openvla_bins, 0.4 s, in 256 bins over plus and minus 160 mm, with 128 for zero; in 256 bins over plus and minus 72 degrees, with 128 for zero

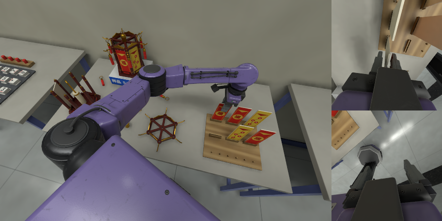R 503 278 246, 0 54 84, 80 51 -33, 94. L 289 -18 677, 0 54 84, -23 82 -52, 25. Base. Head 37 57. Camera 711, 0 -54 -84

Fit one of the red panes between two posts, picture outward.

128 128 128 128 128 128 255 128 125 124 128 128 128 1 128 128 128 128 128
